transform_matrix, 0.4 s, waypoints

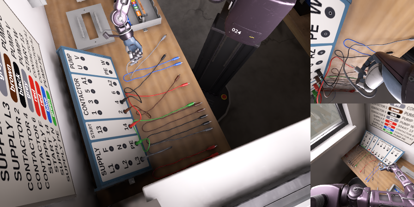R 342 -371 126, 72 64 -26, -45 14 -88, 1, tips 15 29 90, 15 48 92, 6 38 52, -9 36 46, -18 35 42. Base. Camera 760 -109 958, -32 -11 -94, -43 90 4
matrix: 0.532 -0.446 0.720 0.342 -0.755 0.135 0.642 -0.371 -0.384 -0.885 -0.265 0.126; gripper: 0.001; thumb: 0.015 0.029 0.090; index: 0.015 0.048 0.092; middle: 0.006 0.038 0.052; ring: -0.009 0.036 0.046; little: -0.018 0.035 0.042
base: 0.000 0.000 0.000

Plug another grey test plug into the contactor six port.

matrix: 0.220 -0.440 0.871 0.417 -0.744 0.502 0.441 -0.355 -0.631 -0.745 -0.217 0.118; gripper: 0.000; thumb: 0.018 0.054 0.072; index: 0.021 0.024 0.072; little: -0.018 0.035 0.043
